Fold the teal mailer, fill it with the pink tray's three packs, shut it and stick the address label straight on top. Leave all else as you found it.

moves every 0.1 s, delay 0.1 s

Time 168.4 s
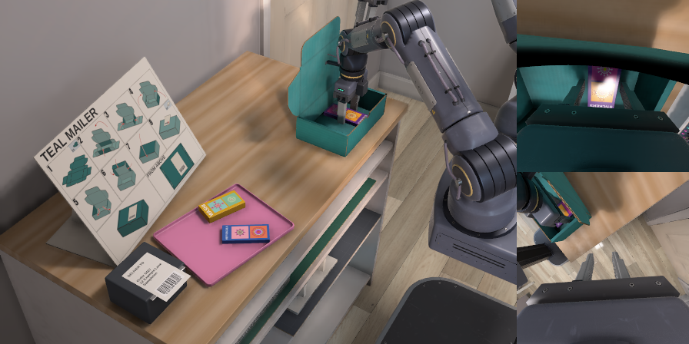C540 R570715664486597479456512589034e632637622 L558756615500600500555500583065e574654552

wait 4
L500499498
L500499497
hold
hold
hold
L500475499
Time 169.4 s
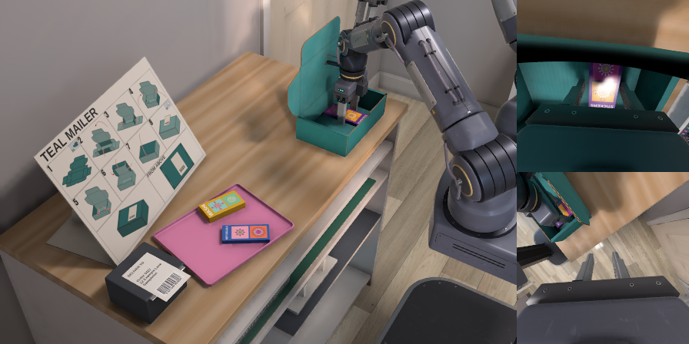C540 R570715664486597479456512589034e632638622 L558756615500600500555500583065e574654551

L500451497500500500491
L497439486
L492446471
L480467456
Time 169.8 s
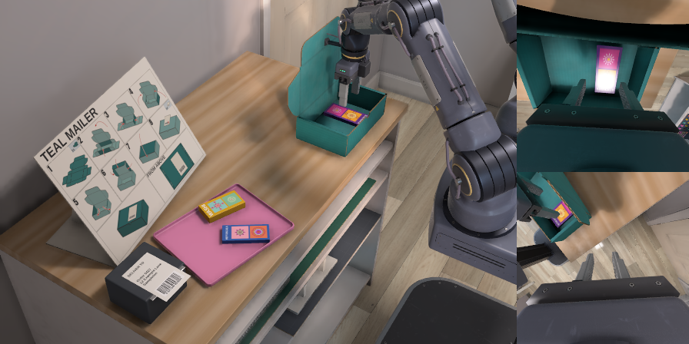C540 R570715664486597479456512589034e632637622 L557737611500600500556500583056e575645545

L470488445
L465499441
L463501439e480486460
L463502440e481489461
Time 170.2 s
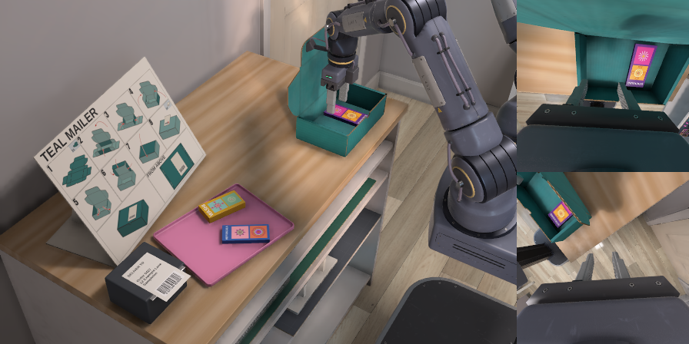C540 R570715664486597479456512589034e632638622 L545732589500600500555500583056e571634528

L463502440e484491463
L464503440500495500500e488493466
L463505439499489500500e489496468
L463506441499485500500
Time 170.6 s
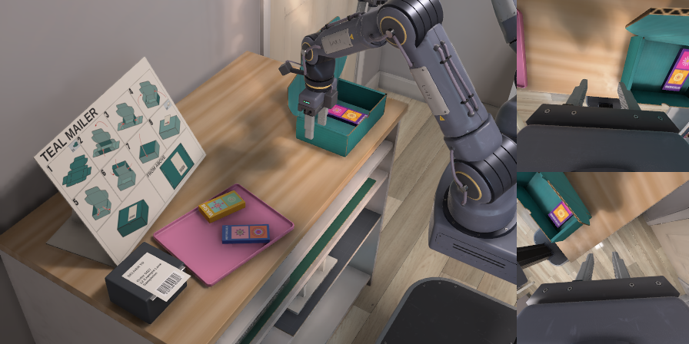C540 R570715664486597479456512589034e632637622 L529734564500600501551499586056e564629512

L464507442500484500500
L465507442500484501500
L464507442500484501500
L463507442500484500500
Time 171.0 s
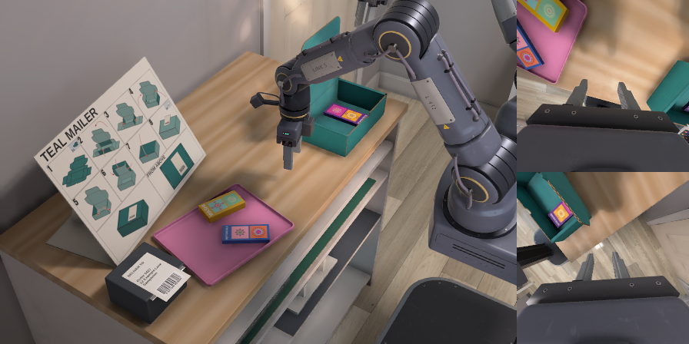C540 R570715664486597479456512589034e632638622 L514737539500600500530500595056e561629500

L463507441500484500500
L464507442499484500500
L465510443499484500500
L468521449500488500500
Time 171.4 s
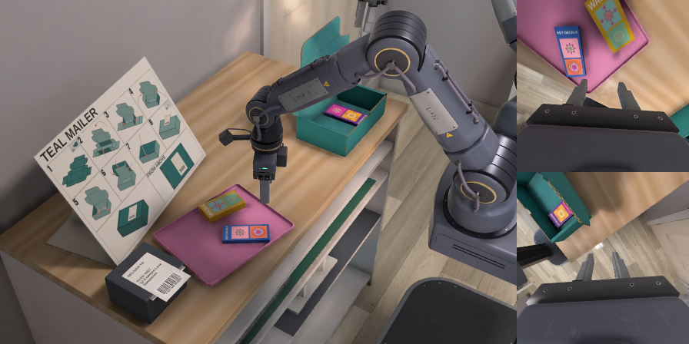C540 R570714664486597479456512589034e632638622 L498740515500600500507500600056e555631491

L472531456500492501500
L484523473
L495509490
hold
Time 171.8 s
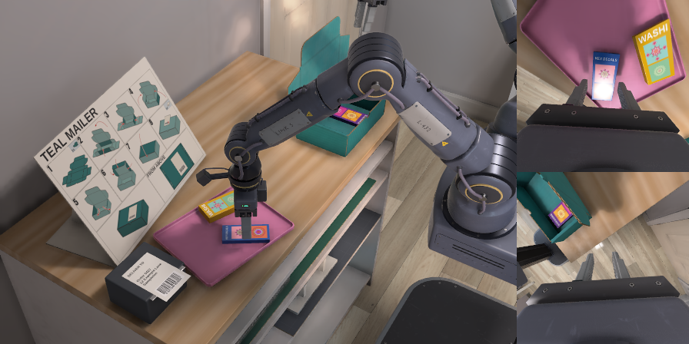C540 R570715664486597480456512589034e632638622 L489750499500600500497500600056e547639487

hold
L501499500
hold
L501499500
L501499501
hold
